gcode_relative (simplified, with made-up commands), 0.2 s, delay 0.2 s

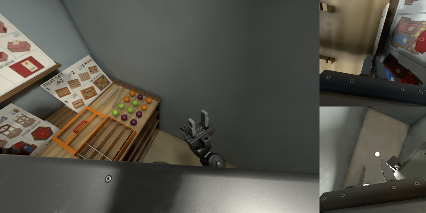R 286 -109 482, 18 30 94, -56 82 -15, 40. L 173 840 58, 0 0 -100, 41 91 0, 10. Base. Camera 121 4 786, 56 3 -83, 5 -100 0

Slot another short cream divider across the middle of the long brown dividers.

T2 G91 G1 X0.0 Y0.0 Z0.0 A0.0 B0.0 C0.0 S0.0
